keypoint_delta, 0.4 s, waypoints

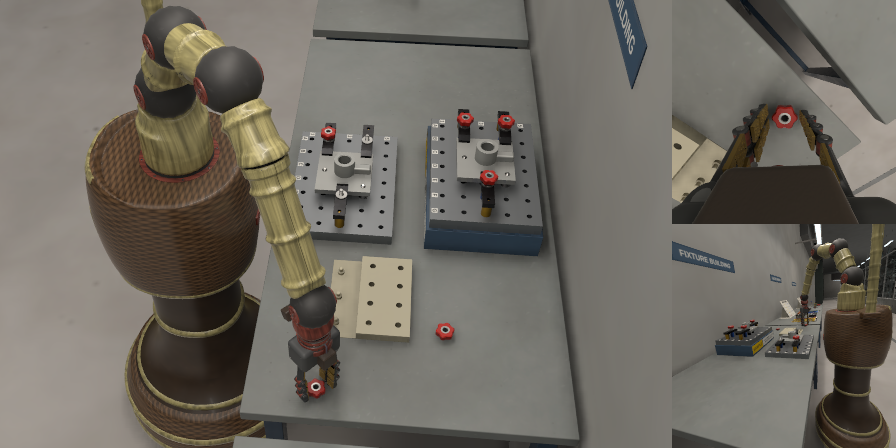R -46 1399 818, 0 100 1, -76 0 -65, 51. Base. Camera 1427, 0 74 67, 100 0 0

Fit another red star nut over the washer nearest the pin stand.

R500500500481500485518500516 B500500500
